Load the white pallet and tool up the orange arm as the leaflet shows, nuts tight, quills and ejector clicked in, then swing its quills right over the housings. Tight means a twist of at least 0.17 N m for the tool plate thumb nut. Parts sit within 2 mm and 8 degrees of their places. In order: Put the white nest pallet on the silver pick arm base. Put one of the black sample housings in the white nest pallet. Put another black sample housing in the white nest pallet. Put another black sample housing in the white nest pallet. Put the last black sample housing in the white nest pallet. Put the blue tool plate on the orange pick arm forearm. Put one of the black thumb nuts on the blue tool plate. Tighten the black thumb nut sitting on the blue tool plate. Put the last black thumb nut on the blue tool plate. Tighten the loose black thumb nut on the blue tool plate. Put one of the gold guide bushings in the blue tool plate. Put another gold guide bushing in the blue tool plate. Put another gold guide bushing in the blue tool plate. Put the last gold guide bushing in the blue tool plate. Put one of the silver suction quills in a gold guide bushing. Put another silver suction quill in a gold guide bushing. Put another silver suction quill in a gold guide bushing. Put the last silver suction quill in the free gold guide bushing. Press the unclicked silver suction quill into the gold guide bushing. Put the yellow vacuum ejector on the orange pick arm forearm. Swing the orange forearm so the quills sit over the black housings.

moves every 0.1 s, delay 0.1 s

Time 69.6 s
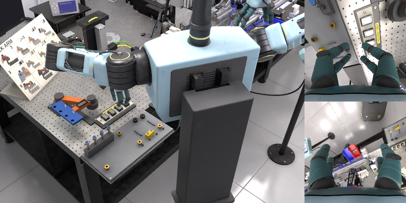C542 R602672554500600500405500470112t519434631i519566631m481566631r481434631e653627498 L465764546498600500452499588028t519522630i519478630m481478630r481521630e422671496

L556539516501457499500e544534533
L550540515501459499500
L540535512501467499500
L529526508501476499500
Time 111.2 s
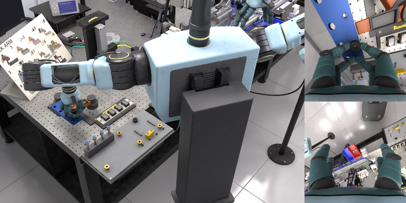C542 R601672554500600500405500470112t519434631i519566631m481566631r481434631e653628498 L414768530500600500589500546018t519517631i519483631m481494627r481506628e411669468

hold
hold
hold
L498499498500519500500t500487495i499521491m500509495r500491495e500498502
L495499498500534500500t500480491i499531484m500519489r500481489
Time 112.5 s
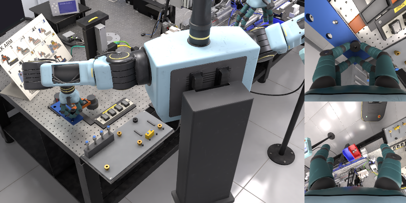C542 R602672554500600500405500470112t519434631i519566631m481566631r481434631e653628498 L413768530500600499599500513017t519516630i519483631m481495627r481505627e411668468

L496499499501525500500i499538476
Li499538476
hold
hold
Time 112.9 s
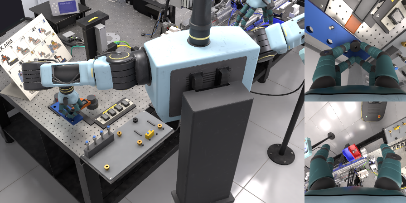C542 R602672554500600500405500470112t519434631i519566631m481566631r481434631e653628498 L412768530500600500600500491016t520516630i519484631m481495627r481505627e411668467

hold
hold
L499499500500512500500
L497499500500522500500
L497499500500522499500
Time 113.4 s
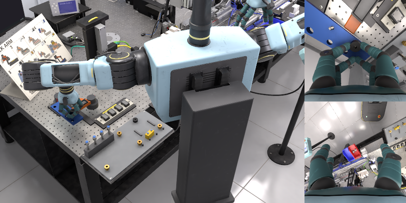C542 R602672554500600500405500470112t519434631i519566631m481566631r481434631e653628498 L412768530500600500599500487016t520516630i519484631m481495627r481505627e411668468

hold
hold
hold
hold
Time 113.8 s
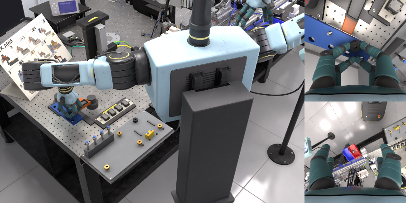C542 R602672554500600500405500470112t519434631i519566631m481566631r481434631e653627498 L411768530500600500595500470017t520516630i519484631m481495627r481505627e411668468

hold
Lt499487495i500521491m500513493r500486493
Lt500501500i500501500m500499500r500499500
Lt500502500i500498500m500498500r500502500
Lt500504500i500496500m500496500r500504500
Lt499505500i500494500m500491501r500510501
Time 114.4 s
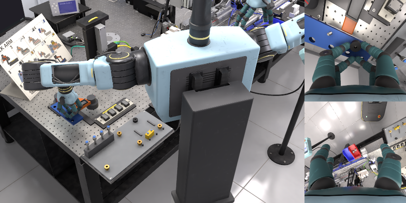C542 R602672554500600500405500470112t519434631i519566631m481566631r481434631e653627498 L411768530500600500595500469022t520519631i519481631m481492628r481507628e411668468

Lt499506500i500494499m500488502r500512502
Lt499502501i500497500m500489503r500511503
Lt499500500m500492502r500508502
Lt499499500i500501500r500505501
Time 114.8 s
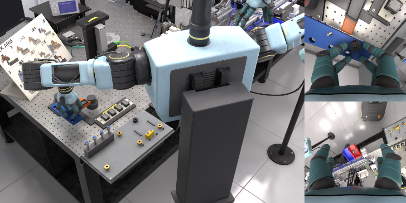C542 R602672554500600500405500470112t519434631i519566631m481566631r481434631e653628498 L411768530501600500595499469032t519524631i519476631m481481630r481518630e411668468

Lm500497501
Lr500502500
hold
L501495499m500499500r500501500
L501487499m500499500
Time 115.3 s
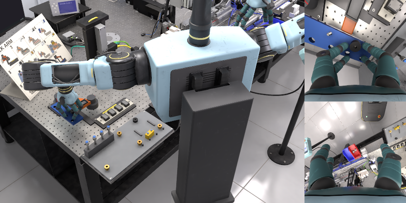C542 R602672554500600500405500470112t519434631i519566631m481566631r481434631e653628498 L411768530501600500595499469030t519523631i519477631m481478631r481523631e411668468

L504479500500497501500
L509474502500492501500
L518477504500481500500
L528485506500468500500e500496506
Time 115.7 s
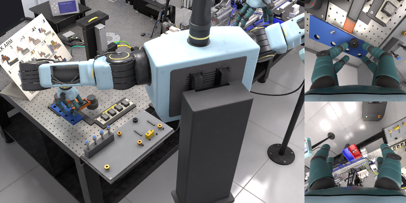C542 R602672554500600500405500470112t519434631i519566631m481566631r481434631e653628498 L412762530500600500596500473030t519523631i519477631m481477631r481523631e411667465

L536495509500458500500e501498512
L541501510500452500500
L543504510500450500500
L544505510500450499500
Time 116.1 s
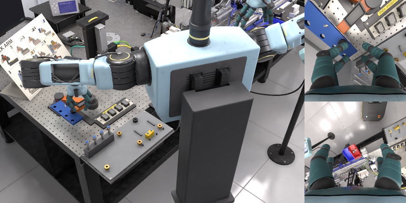C542 R602672554500600500405500470112t519434631i519566631m481566631r481434631e653628498 L422760533499600500599500512030t519523631i519477631m481477631r481523631e411666468

L544506510500450499500
L544506510500449500500
L544506509500449500500
L544507510500449500500e509509526
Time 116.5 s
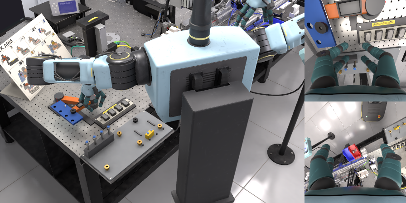C542 R602672554500600500405500470112t519434631i519566631m481566631r481434631e653628498 L438762537500600500573500568030t519523631i519477631m481477631r481523631e412668474

L543508510501449500500e511510528
L543510510501449500500
L542512510501449500500
L541514509500449500500
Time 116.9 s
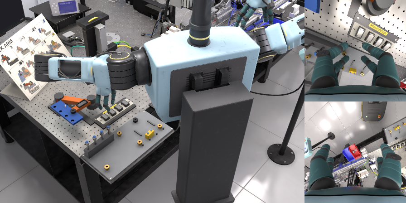C542 R602672554500600500405500470112t519434631i519566631m481566631r481434631e653628498 L452765540499600500524500597030t519523631i519477631m481477631r481523631e416672483

L540516508500450500500
L539517508500450500500
L538518509501450500500
L537520509501449500500
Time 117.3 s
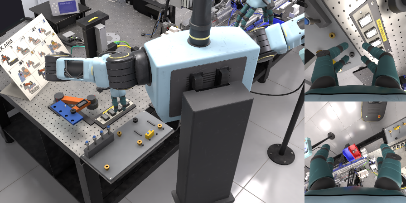C542 R602672554500600500405500470112t519434631i519566631m481566631r481434631e653628498 L465770544499600499469501595030t519523631i519477631m481477631r481523631e421678491

L537523508501449500500e524523519
L537525508501449500500
L533524507501453500500
L528520505501460500500
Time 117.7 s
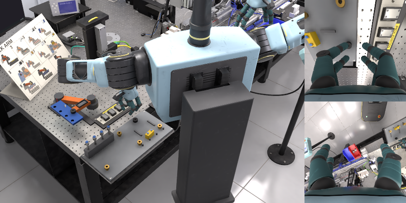C542 R602672554500600500405500470112t519434631i519566631m481566631r481434631e653628498 L477778547499600499422500563030t519523631i519477631m481477631r481523631e429686497

L519514503501471500500
L511508501
L504503500501493499500
hold
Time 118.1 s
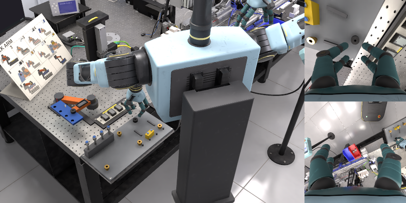C542 R602672554500600500405500470112t519434631i519566631m481566631r481434631e653628498 L483782548499600499407500536030t519523631i519477631m481477631r481523631e435692500

hold
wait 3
L499500498
hold
hold
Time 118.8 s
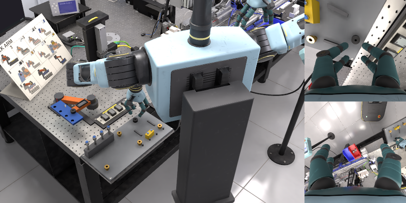C542 R602672554500600500405500470112t519434631i519566631m481566631r481434631e653628498 L483783548500600500406500535030t519523631i519477631m481477631r481523631e435692500

L498505499
L498511499
L498518499
L499523499
